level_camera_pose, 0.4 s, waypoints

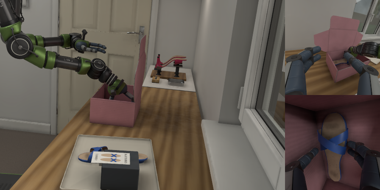R -43 518 1532, 33 94 -3, -94 33 8, 75, tips 0 -46 145, 12 46 146, -12 47 147. L -203 286 1808, 87 9 -49, -49 0 -87, 59, tips 0 39 145, 12 -38 146, -12 -38 146. Base. Camera 555, 2 27 96, 100 -9 0
R489630633533594497406533508075t500500500i500500500m500500500 L449572702587509451451500413059t500500500i500500500m500500500 B500500500

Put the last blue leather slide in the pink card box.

R483609632516599498402516511088t500492500i500506500m500506500
